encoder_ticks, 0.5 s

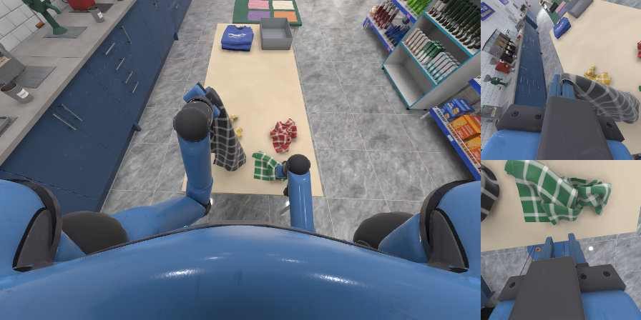R joints -4 -12 130 -1 -105 4, 383 -195 142, 21 0 -98, 0 -100 0, 30. L joints -24 19 146 -22 -98 -48, 536 105 488, 92 0 -38, -31 -59 -75, 6. Torso joints 743. Base. Head 0 62. Camera 94 0 850, 47 0 -88, 0 -100 0
1997,1907,3528,2038,848,2098,30,1779,2265,3706,1801,929,1503,6,743,0,0,2048,2049,2754

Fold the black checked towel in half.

1997,1907,3528,2038,847,2098,30,1827,2423,3681,1834,890,1447,4,743,0,0,2048,2050,2754
